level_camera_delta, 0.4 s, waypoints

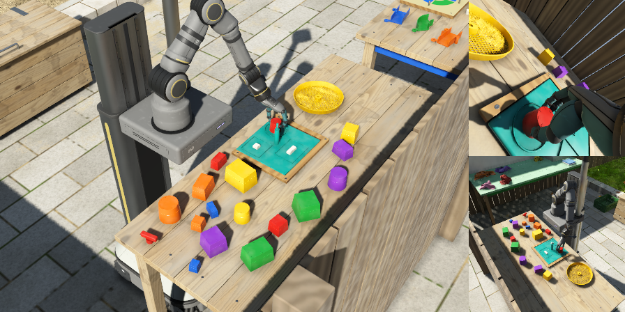R 137 1288 1531, 1 100 1, 86 -1 -51, 34, tips 13 15 104, 18 61 105, 3 63 105. Base. Camera 1335, -1 69 72, 100 2 0

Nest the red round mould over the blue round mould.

R501501499500500500509t500495500i500503500m500503500 B500500500
